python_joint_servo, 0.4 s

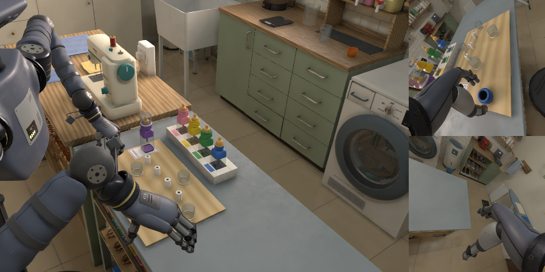R joints 41 75 -13 118 73 -90 31, 474 -385 378, 0 0 -100, 100 0 0, 96, tips 15 -12 123, 21 106 124, 4 106 125, -13 107 122, -28 104 102. L joints 77 103 -138 135 -5 -20 64, 247 326 59, 0 0 -100, -90 43 0, 60, tips 15 -9 125, 24 -84 125, 6 -85 126, -10 -40 66, -22 -39 60. Torso joints 818. Base. Camera 507 -902 987, 7 82 -57, 100 -6 4
right.servo_j([0.718, 1.304, -0.228, 2.068, 1.266, -1.567, 0.538])
right.gripper.move(0.096)
right.move_thumb(0.015, -0.012, 0.123)
right.move_index(0.021, 0.106, 0.124)
right.move_middle(0.004, 0.106, 0.125)
right.move_ring(-0.013, 0.107, 0.122)
right.move_little(-0.028, 0.104, 0.102)
left.servo_j([1.340, 1.802, -2.409, 2.357, -0.093, -0.357, 1.110])
left.gripper.move(0.060)
left.move_thumb(0.015, -0.009, 0.125)
left.move_index(0.024, -0.084, 0.125)
left.move_middle(0.006, -0.085, 0.126)
left.move_ring(-0.010, -0.040, 0.066)
left.move_little(-0.022, -0.039, 0.060)
torso.move(0.818)
base.move(0.000, 0.000, 0.000)

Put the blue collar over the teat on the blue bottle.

right.servo_j([0.720, 1.302, -0.229, 2.067, 1.265, -1.569, 0.538])
left.servo_j([1.371, 1.782, -2.462, 2.336, -0.165, -0.357, 1.178])
left.move_thumb(0.015, -0.010, 0.125)
left.move_index(0.024, -0.085, 0.125)
left.move_little(-0.021, -0.040, 0.060)
